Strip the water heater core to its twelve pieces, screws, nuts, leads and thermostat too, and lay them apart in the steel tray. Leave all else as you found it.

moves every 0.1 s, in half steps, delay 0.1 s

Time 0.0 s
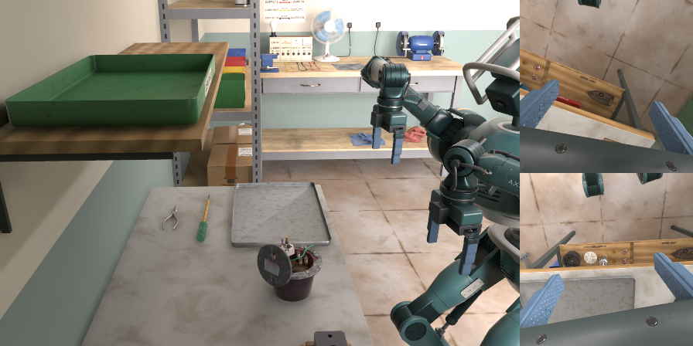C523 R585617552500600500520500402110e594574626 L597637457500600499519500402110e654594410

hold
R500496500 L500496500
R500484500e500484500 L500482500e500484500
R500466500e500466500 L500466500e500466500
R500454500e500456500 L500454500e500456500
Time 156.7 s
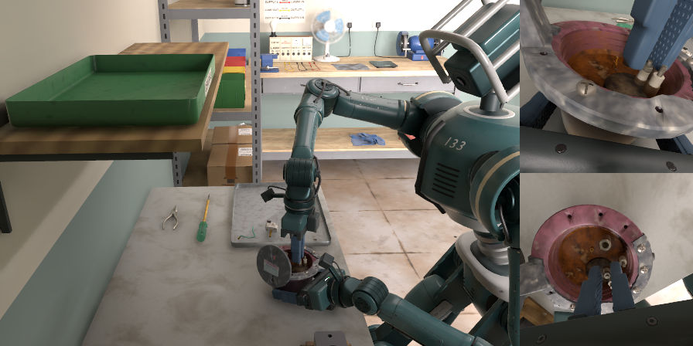C523 R522656483500600500538500592012e539576553 L516671482427530561564500577099e618665406

hold
R500500500500486500494
R500500500500468500500
R500500498500442500500
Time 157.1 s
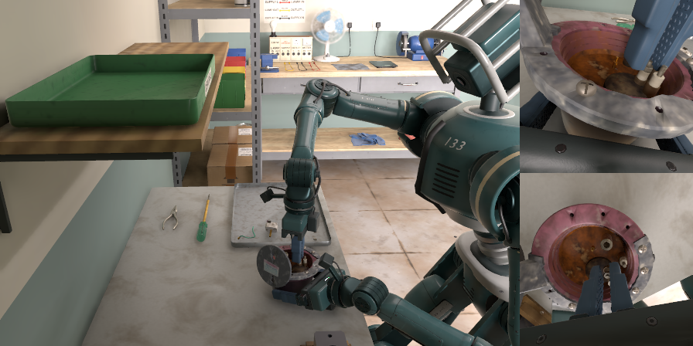C523 R522656483500600500531500595009e539577553 L516671482427530561564500577099e618665406

R499500496500418500500
R501500496500408500500
R501500498500414502500
R502500500500448502500
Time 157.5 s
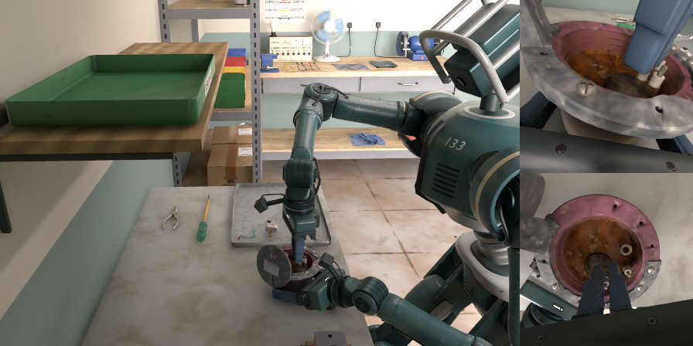C523 R522656482500600500464500593008e539580553 L517671482427530561564500577099e618665406

R500500500500482500500
hold
hold
R500500502500514500505
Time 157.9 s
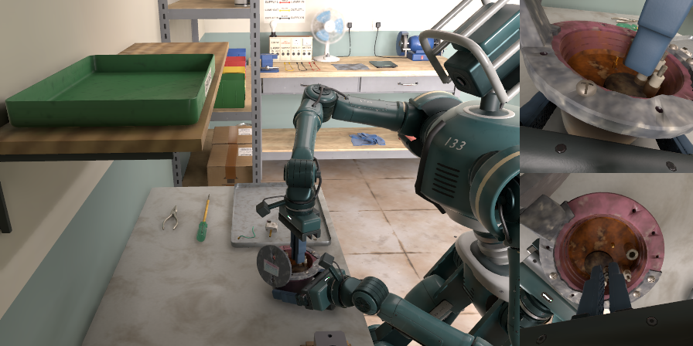C523 R522656482500600500456500590008e539580553 L517671482427530561564500577099e618665406

R500500502500532500500
R499500502500558500500
R499500502500582500500
R500500502500592500500
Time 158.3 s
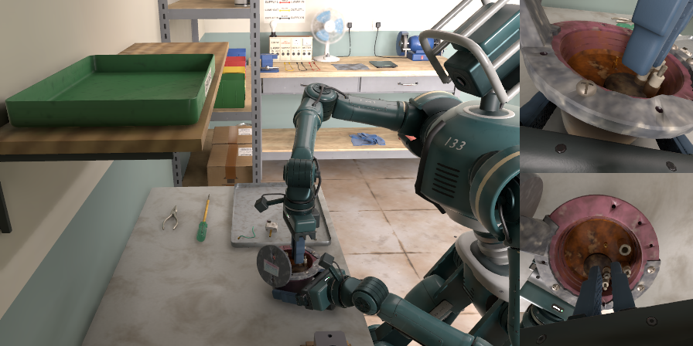C523 R522656483500600500488500599013e539579553 L517671482427530561564500577099e618665406

R502500501500586500500e503482497
R500500502500554500500
hold
hold
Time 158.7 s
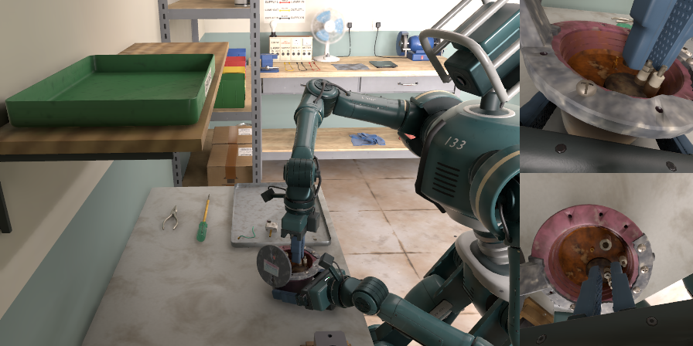C523 R522656483500600500538500592013e539577553 L517671482427530561564500577099e618664406

hold
R500500500500486500494
R500500500500468500500
R500500498500442500500
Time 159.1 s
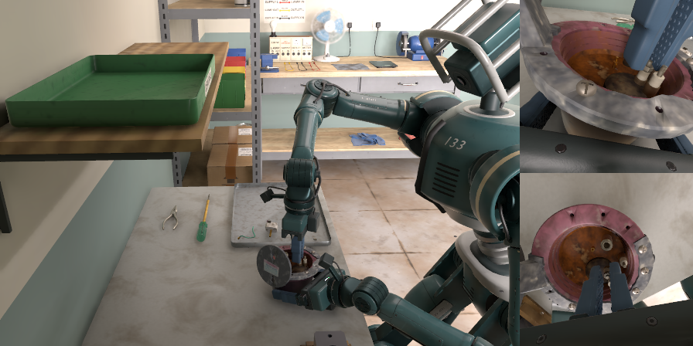C523 R522656483500600500527500596008e539577553 L516671482427530561564500577099e618664406

R501500496500418500500
R501500498500408500500
R501500498500414500497
R502500500500446500500
